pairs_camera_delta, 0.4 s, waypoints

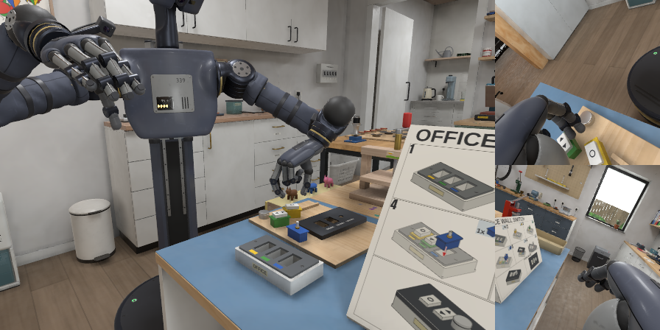R -173 -81 421, 51 86 7, 54 -26 -80, 96, tips 15 -12 123, 21 106 124, 4 106 125, -13 107 122, -28 104 102. L 113 65 761, 2 97 23, 99 -5 13, 41, tips 15 -19 124, 24 -75 125, 6 -75 125, -10 -40 66, -22 -39 60. Base. Camera 315, -2 -97 -23

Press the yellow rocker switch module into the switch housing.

R: position x=+0 y=+0 z=+0 | L: position x=+0 y=+10 z=+2 rotation rx=+0.0 ry=+2.1 rz=+0.6 thumb thumb_x=+0 thumb_y=+0 thumb_z=+0 index index_x=+0 index_y=+0 index_z=+0 middle middle_x=+0 middle_y=+0 middle_z=+0 ring ring_x=+0 ring_y=+0 ring_z=+0 little little_x=+0 little_y=+0 little_z=-1
